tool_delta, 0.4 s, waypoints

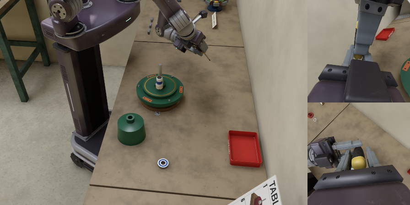R 186 710 1131, 45 78 44, 72 -2 -70, 45. L 200 733 1144, 72 6 -69, -56 65 -52, 29. Base. Camera 944, -1 67 74, 100 1 0

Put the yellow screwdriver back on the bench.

R500500490500500500511 L500500500500500500472 B500500500
